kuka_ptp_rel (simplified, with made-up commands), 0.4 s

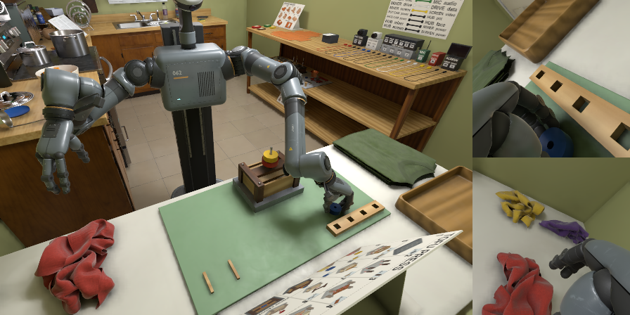R joints 24 60 3 117 46 -101 42, 558 -401 253, 0 0 -100, 94 -34 0, 96, tips 16 -12 122, 29 106 123, 6 107 124, -13 40 66. L joints 89 37 -121 55 89 -73 123, 716 346 27, 0 0 -100, -9 -100 0, 39, tips 17 -19 124, 26 -74 125, 6 -73 125, -13 -41 66. Torso joints 615. Camera 1155 -155 672, -76 25 -60, 31 95 0

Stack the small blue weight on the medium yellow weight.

L: GRIP(18.3)
L: SET_thumb({thumb_x 1.4, thumb_y -22.8, thumb_z -5.8})
L: SET_index({index_x -0.5, index_y 13.2, index_z -3.2})
L: SET_middle({middle_x 0.0, middle_y 10.7, middle_z -2.9})
L: SET_ring({ring_x 0.2, ring_y 0.4, ring_z -2.2})
